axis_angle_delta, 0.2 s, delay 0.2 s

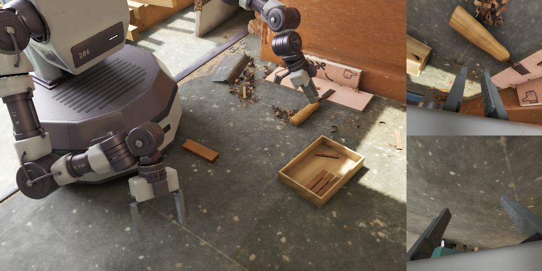R 505 -215 103, 34 -34 -88, 31 92 -24, 104. L 572 473 83, 45 14 -88, -30 96 0, 28. Camera 980 -510 862, -52 54 -66, 77 63 -10

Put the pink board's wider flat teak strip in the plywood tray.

right position: 0.0 0.0 0.0
left position: -6.5 7.5 -0.4; rotation: 0.03 -0.27 -0.96 2.7
